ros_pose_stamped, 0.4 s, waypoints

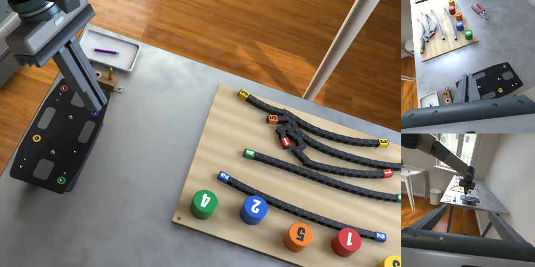R 597 -64 242, 65 70 -30, 75 -65 12, 128. L 903 296 84, 42 38 -83, 66 -75 -1, 5. Camera 1411 152 839, -45 32 -83, 31 93 19
right_pose: {position: {x: 0.5967, y: -0.0645, z: 0.2424}, orientation: {x: -0.719, y: -0.366, z: -0.556, w: 0.202}}
right_gripper: {position: 0.1280}
left_pose: {position: {x: 0.9032, y: 0.2962, z: 0.0844}, orientation: {x: -0.894, y: -0.337, z: -0.275, w: 0.109}}
left_gripper: {position: 0.0046}

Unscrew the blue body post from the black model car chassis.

right_pose: {position: {x: 0.5964, y: -0.0644, z: 0.2426}, orientation: {x: -0.718, y: -0.366, z: -0.556, w: 0.202}}
left_pose: {position: {x: 0.9046, y: 0.2962, z: 0.0879}, orientation: {x: -0.859, y: -0.414, z: -0.271, w: 0.131}}
left_gripper: {position: 0.0000}
